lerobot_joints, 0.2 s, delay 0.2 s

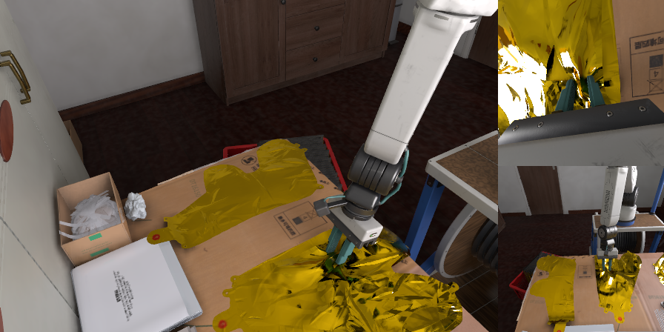R joints 27 32 138 121 10 -150, 636 -199 15, 30 1 -95, 5 -100 0, 24. Camera 975 162 688, -29 -70 -65, -90 44 -7
{"j1.pos": 27.3, "j2.pos": 31.6, "j3.pos": 138.4, "j4.pos": 121.0, "j5.pos": 9.9, "j6.pos": -150.3, "grip.pos": 22}

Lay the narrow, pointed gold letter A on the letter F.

{"j1.pos": 27.3, "j2.pos": 32.4, "j3.pos": 138.2, "j4.pos": 123.8, "j5.pos": 10.4, "j6.pos": -153.1, "grip.pos": 15}
